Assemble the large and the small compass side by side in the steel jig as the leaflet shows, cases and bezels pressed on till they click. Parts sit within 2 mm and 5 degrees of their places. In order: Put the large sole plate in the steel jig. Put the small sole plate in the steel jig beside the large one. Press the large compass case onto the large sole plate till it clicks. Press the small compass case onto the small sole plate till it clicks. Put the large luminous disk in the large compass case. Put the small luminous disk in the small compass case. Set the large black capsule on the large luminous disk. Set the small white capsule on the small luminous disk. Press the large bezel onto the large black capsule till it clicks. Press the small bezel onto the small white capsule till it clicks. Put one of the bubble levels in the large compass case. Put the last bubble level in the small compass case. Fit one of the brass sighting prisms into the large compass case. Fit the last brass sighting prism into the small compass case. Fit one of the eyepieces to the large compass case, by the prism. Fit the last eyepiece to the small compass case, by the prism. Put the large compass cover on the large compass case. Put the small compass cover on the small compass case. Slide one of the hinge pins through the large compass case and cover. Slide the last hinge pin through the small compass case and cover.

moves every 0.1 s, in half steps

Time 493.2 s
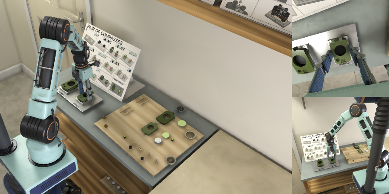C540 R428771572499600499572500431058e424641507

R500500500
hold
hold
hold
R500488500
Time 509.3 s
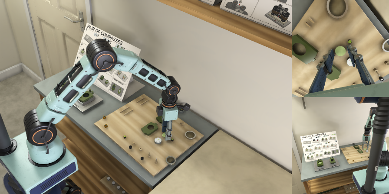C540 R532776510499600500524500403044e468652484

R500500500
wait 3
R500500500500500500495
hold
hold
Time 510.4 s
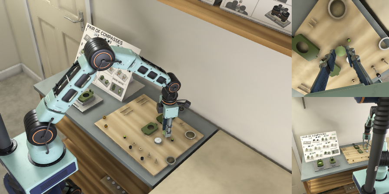C540 R532770510500600500524500403033e465649482

R476434516498496501500
R452448531501492502500
R429470544501488502500
R415490553498488501500
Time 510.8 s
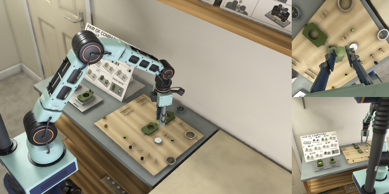C540 R522758516499600500530500405033e455642482

R412500557498488501500
R411502557501486502500
R412502555501486502500
R411500557501486502500
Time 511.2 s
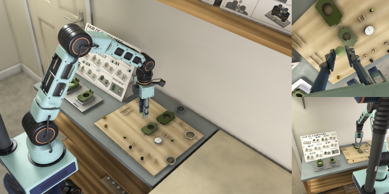C540 R502758528500600499539500408033e445637484

R411500557500486500500
R411500557500486500500
R411500557501486502500
R412500557501486502500
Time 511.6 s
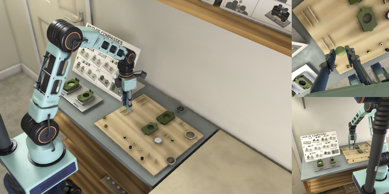C540 R482758540500600499549499413033e437634487

R412500555501486502500
R410500556500486500500
R411500557500486500500
R412500557501486502500
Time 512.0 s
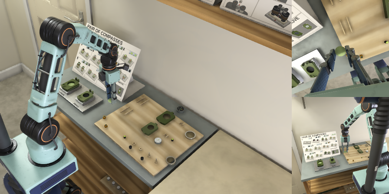C540 R462758552500600499558499419033e431634490

R411500557501486502500
R411500557501486502500
R411500557500486500500
R414502554500486500500e489512528
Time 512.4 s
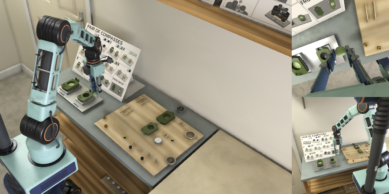C540 R442758564500600499567499425033e426635496

R424512548501488502500e494514530
R440522540501490502500
R464530524
R486532509
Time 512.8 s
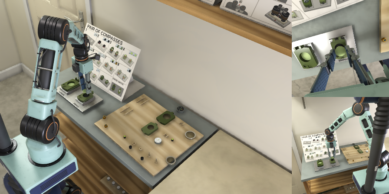C540 R429762573500600498572499430033e425639503

R498524501503500501500
R500514500
hold
R502502499
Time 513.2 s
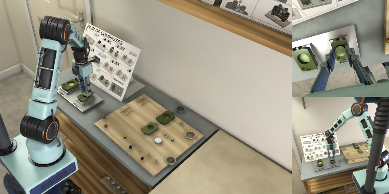C540 R428766573500600499572500430033e425640505

hold
hold
hold
R500506500
R500512500
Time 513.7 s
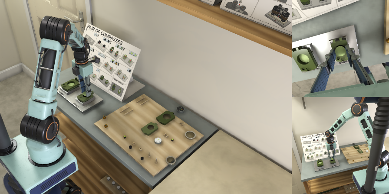C540 R428767573500600499572500430033e425640505

R500512500
R500508500
hold
R500502500
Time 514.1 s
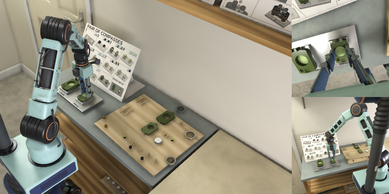C540 R428768573500600499572500430033e426641506

hold
hold
R500502500498500501510
R500502500498500501508
hold
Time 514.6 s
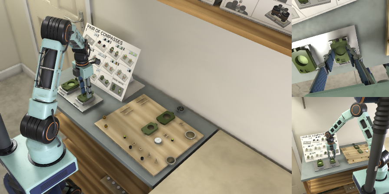C540 R428768573499600499572500430041e426641506

hold
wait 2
R500490500
R503476497500500500522
R523464487502504499500
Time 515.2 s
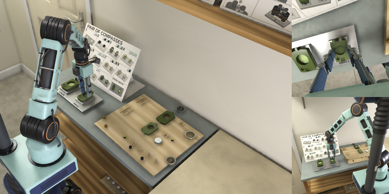C540 R429766572499600499572500430044e425640505

R547462476503506497500
R571474462503510497500
R586490455503514497500
R592498450504514494500
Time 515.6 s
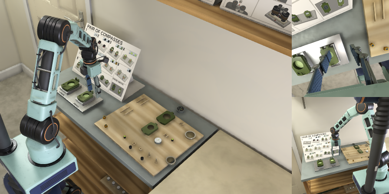C540 R443760565502600501566500425063e427635496

R592496450504514494500
R592496450502514495500
R595496451502514495500
R593496452503514492500
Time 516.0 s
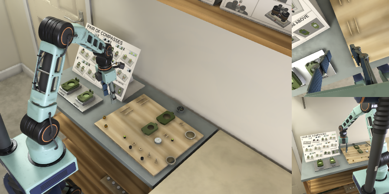C540 R464760554506600504558500419063e431634490

R593496452503514492500
R595498458502514493500
R601500466502516493500
R602502481503516492500
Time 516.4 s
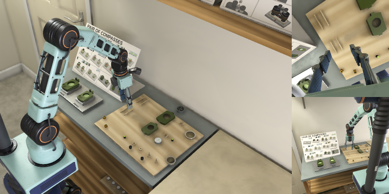C540 R486759546511599506548500413063e436634487

R602504493503514492500
R605506507502514493500
R604510516502514493500
R602510521503514492500
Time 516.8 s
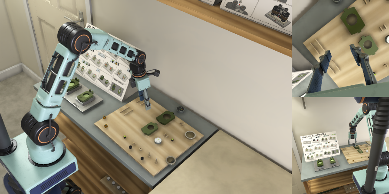C540 R509761547516599506539499408063e446640492

R603508523503514492500
R602508526503514492500
R602510526503514490500
R601510524503514490500
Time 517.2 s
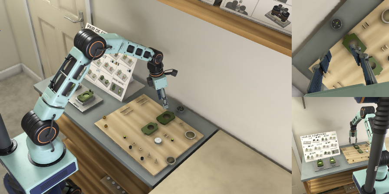C540 R531763553521598506528500404063e457651499

R598510523503514492500
R586514519502512493500
R568520517502508493500
R541524512502504495500
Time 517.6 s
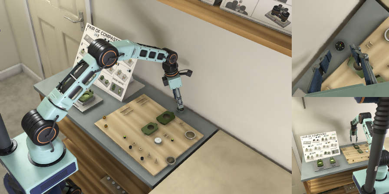C540 R550766557526597505520499402063e467665505

R519526506
R506518504501502497500
R501510502
R498506501
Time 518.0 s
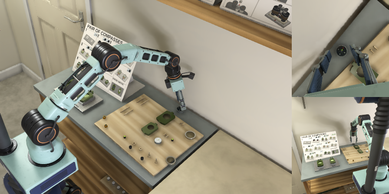C540 R553770558527596505518500402063e469668506

hold
hold
hold
hold
R500510500500502500487
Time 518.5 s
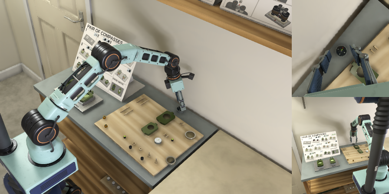C540 R553771558527596505518500402063e469668506

R500520500498504501500
R500528500498504501500
R500528500
R500520500
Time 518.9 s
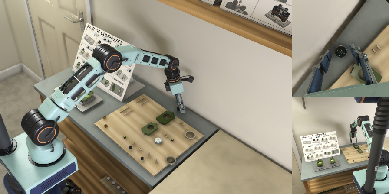C540 R553776558527596503516499401057e470671508

R500512500
hold
R500502500
R500500500500500500484
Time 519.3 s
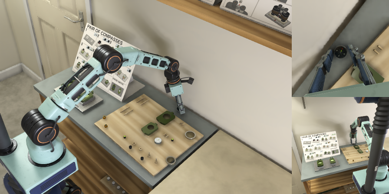C540 R553778558527596503516499401050e470672508

hold
hold
hold
hold
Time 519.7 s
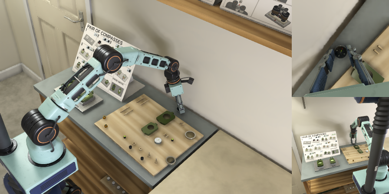C540 R553778558527596503516499401040e470672508

R500500500500500500492
hold
hold
R500488500
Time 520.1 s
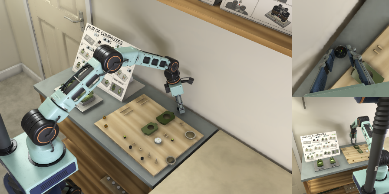C540 R553777558527596503516499401040e470672508

R500472500
R498446501
R490432497501498502500
R460438491500490500500
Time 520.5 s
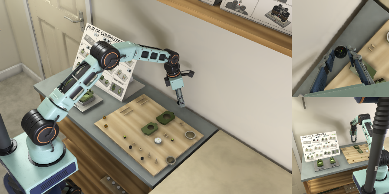C540 R551765557527596504517500402040e468666506

R427456483500482500500
R404472479500478500500e446418458
R397484477499476503500e447428456
R395490476499476503500e446438458
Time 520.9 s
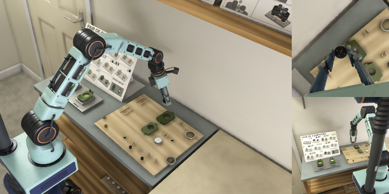C540 R530760552526596509534500406040e456649498

R395490478499476503500
R395490476499474503500
R395490478499474503500
R396492479499474503500
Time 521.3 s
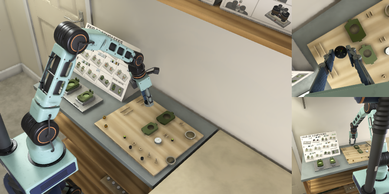C540 R507757547524596514552500415040e443637488

R396492484499474503500
R396492497498474501500
R395496512498474501500
R399498532499474503500
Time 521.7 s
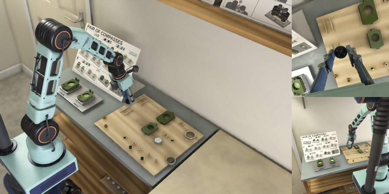C540 R484756547521596518568499427040e431631481

R404500547499474503500
R408502556499474503500
R409504558501474502500
R411502559501474502500
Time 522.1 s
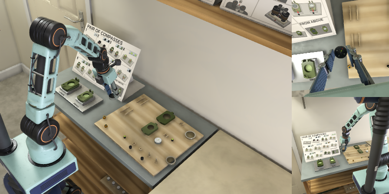C540 R463756558516596521581499442040e426630482

R411502559500474500500
R409502560500474500500
R409502560501476502500
R411502559501476502500
